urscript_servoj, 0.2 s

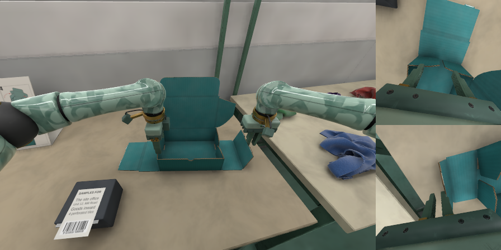R joints 103 44 -97 90 121 -100 77, 561 -251 874, 1 0 -100, -1 100 0, 14. L joints 101 26 -92 89 122 -106 7, 545 108 888, 1 1 -100, 100 1 1, 69. Torso joints 240. Base. Head 0 41. Camera 191 0 1282, 76 0 -65, 0 -100 0
servoj([1.7931, 0.7650, -1.6961, 1.5726, 2.1046, -1.7389, 1.3358]) # right
rq_move(222) # right
servoj([1.7603, 0.4488, -1.6062, 1.5547, 2.1249, -1.8484, 0.1300]) # left
rq_move(95) # left
set_torso([0.240])
set_base([0.000, 0.000, 0.0000])
set_head([0.0012, 0.7135])

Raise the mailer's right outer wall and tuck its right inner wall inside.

servoj([1.8053, 0.7349, -1.6991, 1.5590, 2.1280, -1.7534, 1.3568]) # right
rq_move(171) # right
servoj([1.7405, 0.4466, -1.6074, 1.5452, 2.1076, -1.8357, 0.1168]) # left
rq_move(93) # left
set_base([0.000, 0.000, 0.0002])
set_head([-0.0015, 0.7148])
